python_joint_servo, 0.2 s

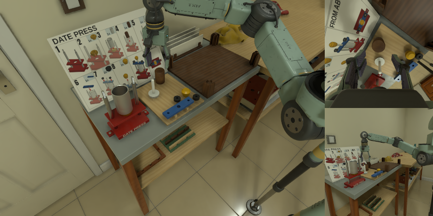R joints 47 108 -80 85 -72 101 -66, 770 -14 127, 0 0 -100, -95 -31 0, 68. Torso joints 607. Base. Camera 331 482 575, 44 -51 -74, -78 -62 -4
arm.servo_j([0.813, 1.894, -1.402, 1.483, -1.258, 1.757, -1.160])
arm.gripper.move(0.068)
torso.move(0.607)
base.move(0.000, 0.000, 0.000)

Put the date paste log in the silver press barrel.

arm.servo_j([0.829, 1.881, -1.414, 1.469, -1.277, 1.750, -1.196])
